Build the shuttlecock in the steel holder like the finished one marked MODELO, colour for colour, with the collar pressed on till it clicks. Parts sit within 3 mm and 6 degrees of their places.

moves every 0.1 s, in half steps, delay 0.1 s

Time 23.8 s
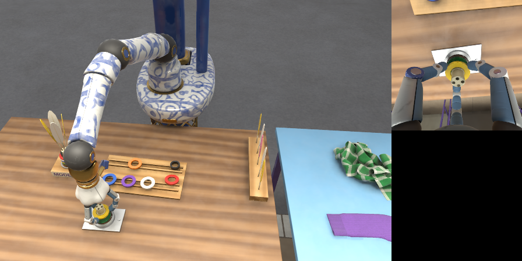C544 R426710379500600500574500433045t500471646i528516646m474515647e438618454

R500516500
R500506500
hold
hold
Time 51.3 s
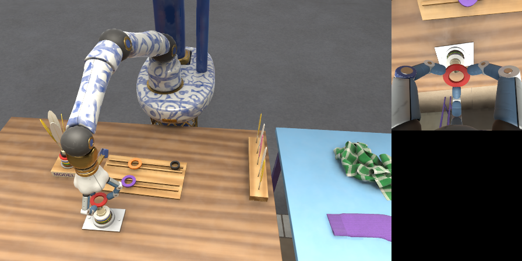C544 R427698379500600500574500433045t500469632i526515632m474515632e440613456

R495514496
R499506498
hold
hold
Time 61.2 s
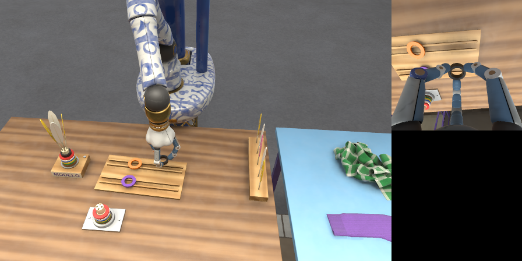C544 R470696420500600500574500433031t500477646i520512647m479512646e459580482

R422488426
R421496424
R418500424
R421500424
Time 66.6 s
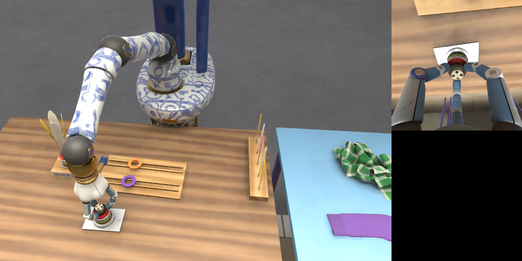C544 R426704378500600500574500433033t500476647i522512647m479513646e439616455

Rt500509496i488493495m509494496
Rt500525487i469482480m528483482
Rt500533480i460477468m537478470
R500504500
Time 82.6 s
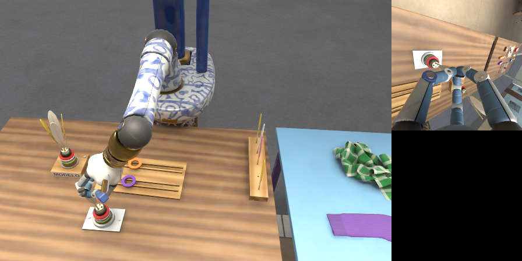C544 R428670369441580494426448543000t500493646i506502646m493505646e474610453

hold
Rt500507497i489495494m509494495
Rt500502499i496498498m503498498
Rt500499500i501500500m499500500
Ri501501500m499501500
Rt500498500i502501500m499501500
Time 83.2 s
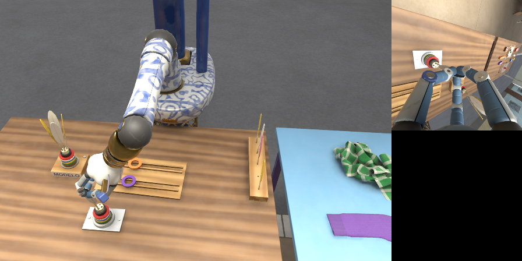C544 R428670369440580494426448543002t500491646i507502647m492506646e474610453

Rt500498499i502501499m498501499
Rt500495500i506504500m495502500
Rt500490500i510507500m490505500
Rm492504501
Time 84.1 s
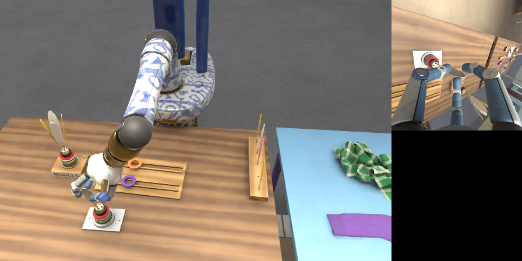C544 R428670369440580494426448543026t500479646i519510647m482511647e474610453

R504460495
R518444497
R538440503502498499500
R568460516502492496500
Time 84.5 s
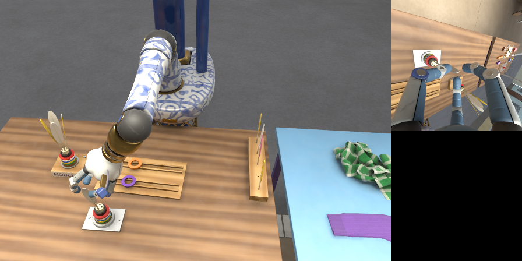C544 R430662368441580494426448543026t500479646i518511647m482511647e474609454

R590484529504484495500
R603496534505476494500
R605500535505470491500
R605502535507466489500
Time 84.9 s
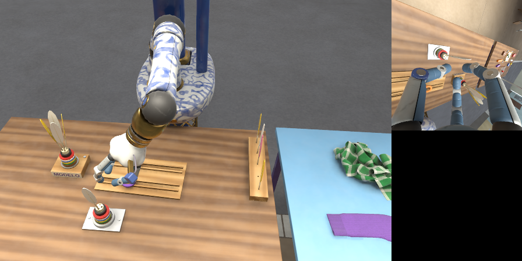C544 R446658373444582490420450534026t500479646i518511647m482511647e481600461

R603500534505464491500
R603500534505462491500
R603502534504460492500
R603504534502460493500
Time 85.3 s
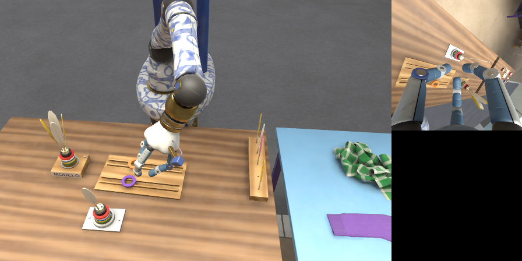C544 R468659379453586479412454510026t500479646i518511647m482511647e487590472

R603504534502460493500
R603504534501460494500
R603504534499462496500
R603504534498462497500
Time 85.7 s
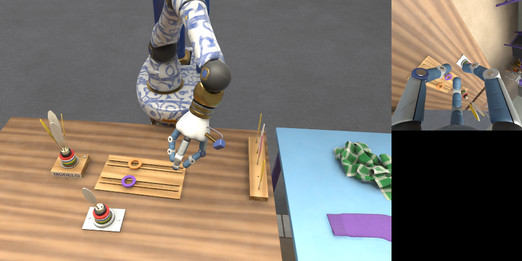C544 R490660386465588468411458483026t500479646i518511647m482511647e489583482

R604506533496460498500
R603508534494460499500
R601508533493460501500
R601508533493460501500
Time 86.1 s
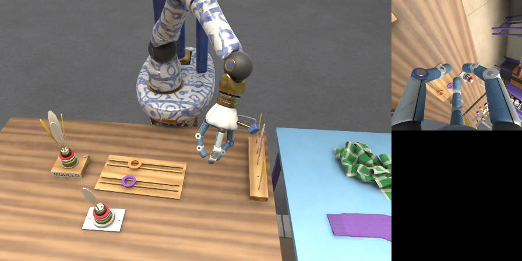C544 R515661393478587456420457457026t500479646i518511647m482511647e493580490

R604508533492462503500
R603510534492466503500
R601512533492470503500
R593524529492478503500e531514501
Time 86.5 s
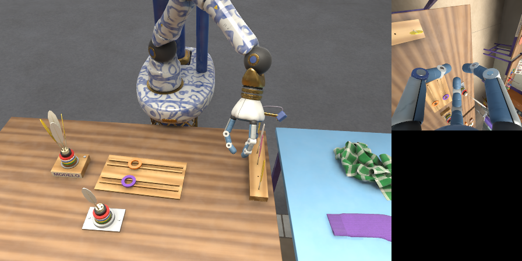C544 R535663399487584447433454442026t500479646i518511647m482511647e497580493

R582536525494486502500
R555540516
R527538509
R508528504500498500500
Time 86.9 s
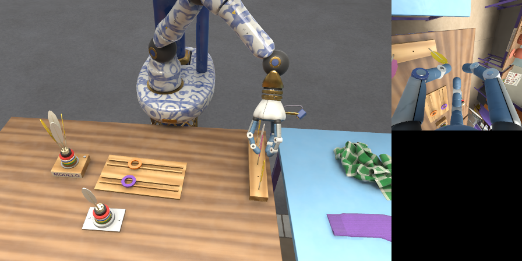C544 R552669404492582443441450436026t500479646i518511647m482511647e504583493

R503516500
R500506500
hold
hold
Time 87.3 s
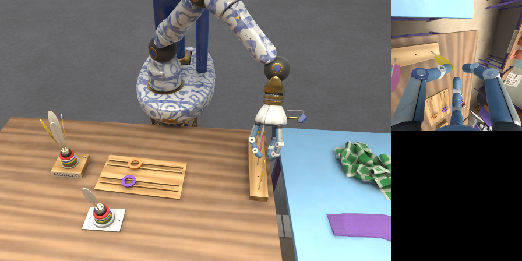C544 R553673405492582443442450436026t500479646i518511647m482511647e506585492

hold
R500500500
R500510500t500501501i499499500m501499500
R500526500500496497500t500503499i495497498m505497498
R500538500500494497500t500501500i498499500m502499500
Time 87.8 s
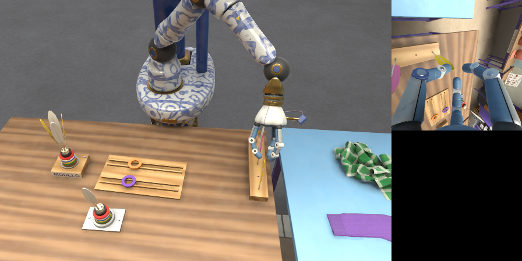C544 R553675405492582443442450436025t500479647i518510647m482510647e506585492

R500540500t500502499i498499499m502499499
R500534500t500505498i494497497m505497497
R500524500t500499500i500499500m499500500
R498510501t500502499i496497498m504497498
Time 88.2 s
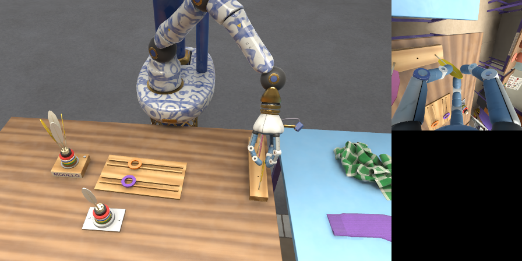C544 R553683405495582443443451434016t500483645i513508645m487508645e508587491

Rt500505498i493496497m507496497
R500500500t500508497i489494495m511494495
Rt500507497
Rt500494503i506504504m494503504
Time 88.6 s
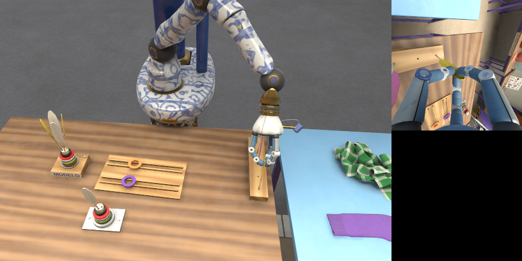C544 R553683405495582443443451434003t500489643i507503642m492504642e509587490

Rt500497502i502502502m499501502
Rt500501499i497499498m504498498
Rt500508496i490495494m510494494
Rt500508497i491495495m509495495
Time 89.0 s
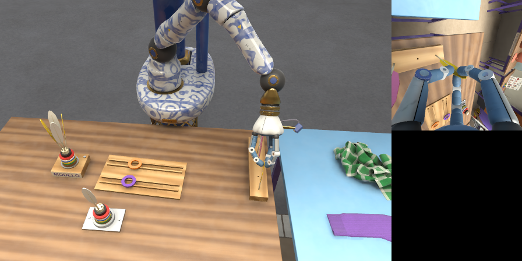C544 R553683405495582443443451434005t500487644i508504643m492505643e509587490

Rt500505499i493497497
Ri494499498
R500492500m508496496
R500478500
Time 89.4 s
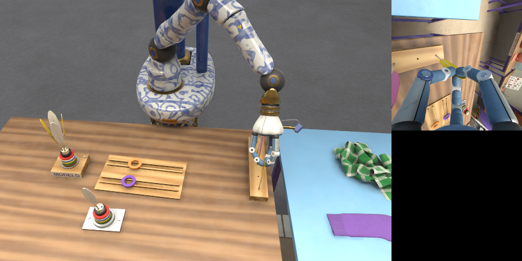C544 R553683405495582443443451434001t500490643i506502643m492504643e509587490

R498466501i494499497
R497460500
R482460496
R454460490
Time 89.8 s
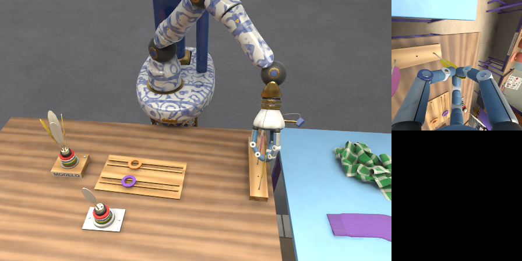C544 R553677405495582443443451434001t500490644i506502643m492504644e506585491

R423466486i493500497m509496495
R404476481
R394486478500500497500
R392490478
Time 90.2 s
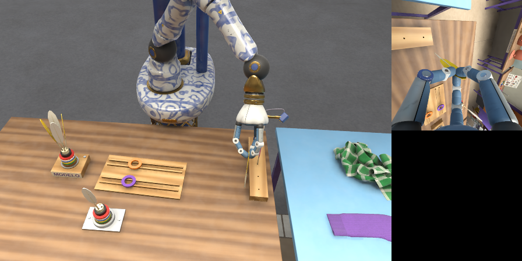C544 R536670401495582443443451434001t500490644i506503643m492504644e497580494

R390490479502500496500
R392490478502498496500i493500497
R392488478502498496500
R392488478502500496500
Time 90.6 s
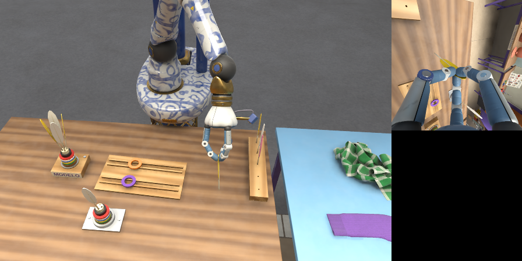C544 R514668397499582443442453433001t500490644i506503643m492504644e486575496

R393488476502500496500t500502499
R393490476502500496500i493501497
R392490478501500494500
R393488479
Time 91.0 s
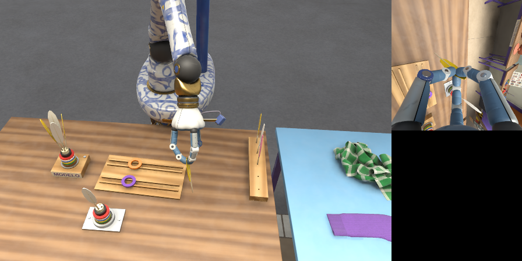C544 R489666392502583444440457433001t500490644i506503643m492504644e472573496

R392488478500498497500
R393490476502498496500
R392490478501498494500e436508489
R392488478501498494500m510496494
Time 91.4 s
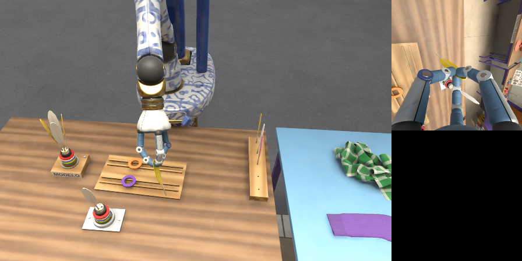C544 R469664388505583445439459432001t500490644i506503643m492504644e464573495

R390488479
R392490478502500496500
R392490478501500494500
R392488478i493501497
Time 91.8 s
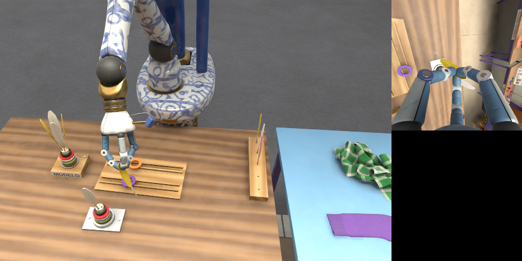C544 R444661383509584446438462432001t500490644i506503643m492504644e448577492

R394488478499500498500
R400490479
R414494483500500500500
R435500487
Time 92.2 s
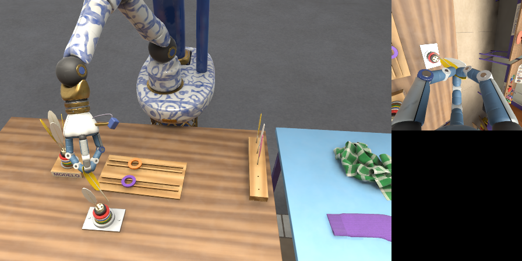C544 R425659379510583446438462431001t500490644i506503643m492504644e440581489

R463506491500500500500
R482508496i493502497
R494506499
Rt499501499m511495493
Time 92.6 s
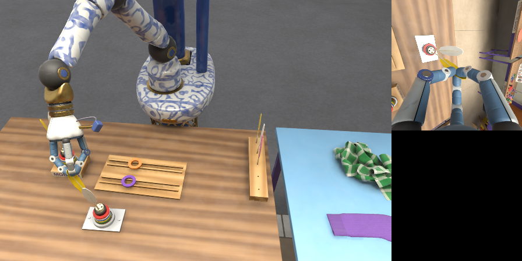C544 R418661378510583446438463431001t500490643i506503643m492505644e435584486

hold
hold
R500500500
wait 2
R500502500
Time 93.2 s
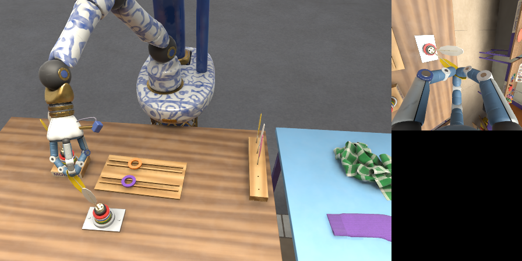C544 R418661378510583446438463431001t500490643i506503643m493504643e435584486

R500506500
R498510501
R498510504
R498510504
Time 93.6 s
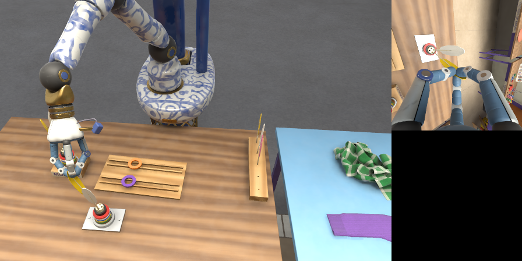C544 R417663378510583446438463431001t500490643i506503643m493504643e435584486

R497510502t499501500
R497510502t499501500
R498510501t499501500
R501510502t499501500
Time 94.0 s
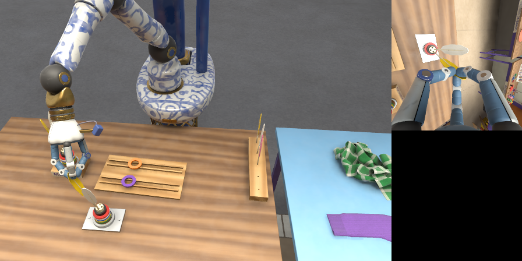C544 R417665378510583446438463431001t500490644i506503643m493504643e434585486

R503510500
R503510500m512495493
R502512503
R500498500m511494493
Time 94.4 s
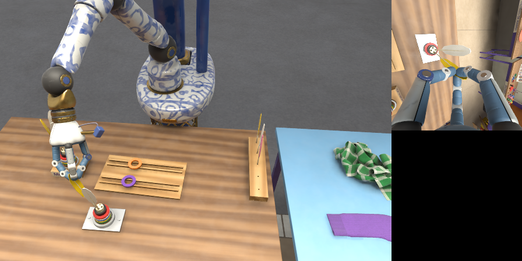C544 R417666379510583445438462432001t500490644i506504643m494506643e434585486

R500494497t499501499
Rt499501499i491502496m509493493
R500500500
hold
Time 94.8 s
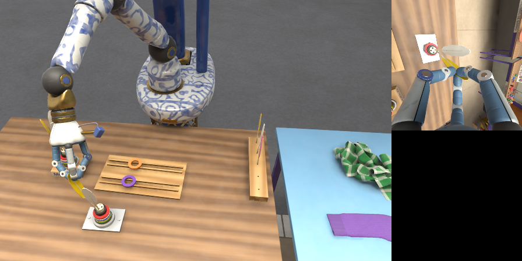C544 R418666378510583446438463431002t500489644i507504643m494505643e434585486

hold
R502492503501490502500i492502497
R503486508502480506500m509493494
R501484507502480506500
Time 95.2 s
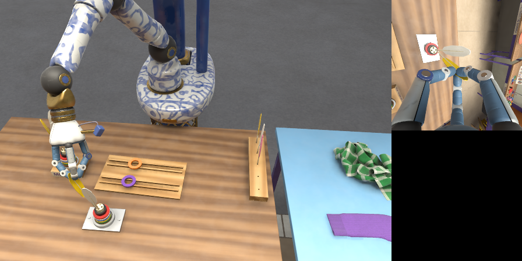C544 R418665379511584447441462428002t500489644i506504643m494505643e434585486

R501488504502486503500
hold
hold
hold
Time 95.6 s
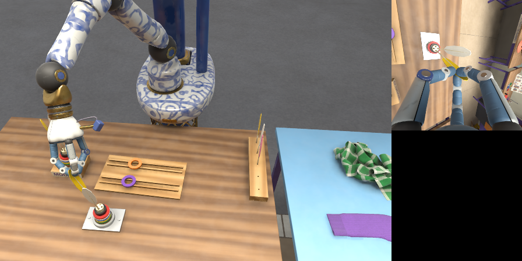C544 R418663380514585449448462423002t500489644i506503643m494505643e433585486

hold
Rm509493494
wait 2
R500506500
R500512500
R498514501
R498510501
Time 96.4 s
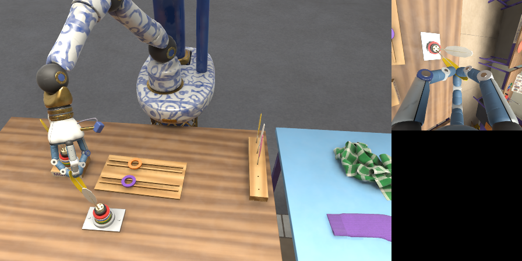C544 R418665380514585449448462423002t500489644i506503643m494505643e433586486

Ri492503497
Rm508493494
hold
hold
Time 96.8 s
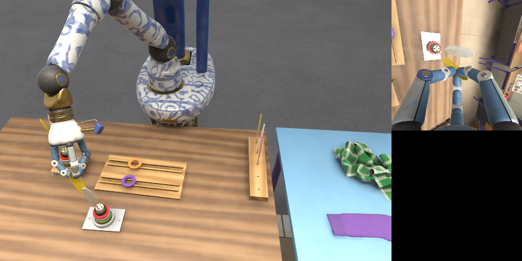C544 R418666380514585449448462423002t500489644i506504643m493505643e432586486

R500502500
R501506502
R503510500
R503512500i492502497
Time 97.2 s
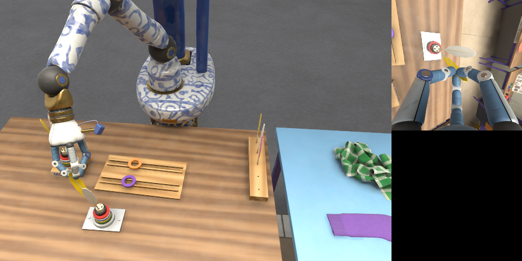C544 R418667380514585449448462423002t500489644i506504643m493503643e432586486

R500512500i492501496
R499496498i492499496m509498496
Rt500503498i495493496m506500498
Rt500505498i495492496m507500498
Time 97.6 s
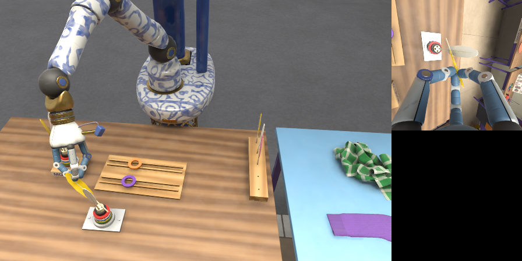C544 R418667380514585449448462423002t500489644i504508643m494500642e432586485

hold
hold
R501500502
R503498508498498501500
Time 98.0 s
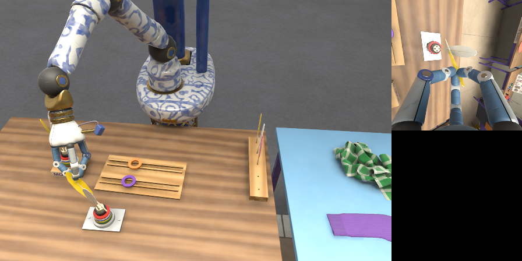C544 R418667380514585449448462423000t500490644i505506643m494500642e432586485

R503496520500498503500
R504492525501494507500
R508490517501484514500
R511488504500478520500
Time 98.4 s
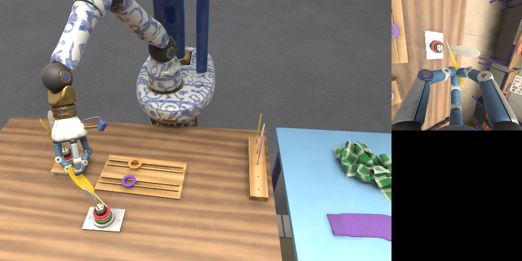C544 R419666383512585449452460422000t500490644i505506643m494500642e433584488

R513490497501476524500
R517490492501474524500
R518490491501474524500
R519492492501476524500
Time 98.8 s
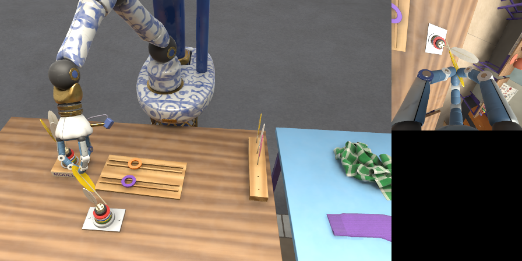C544 R422664383507587451475454415000t500490644i505506643m494500642e437582488

R519494495501476524500
R519496495501476524500
R520496497500474523500
R522496498500474523500
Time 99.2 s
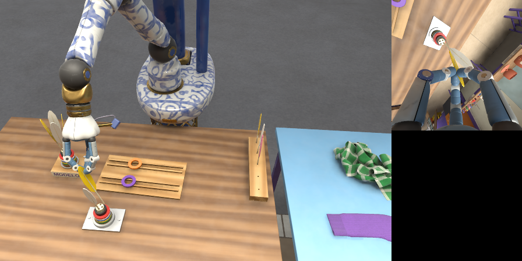C544 R425663382500588453498453412000t500490644i505506643m494500642e440581487

R522498498501476524500
R522502498501476524500
R524502499498476524500
R524502502498476524500
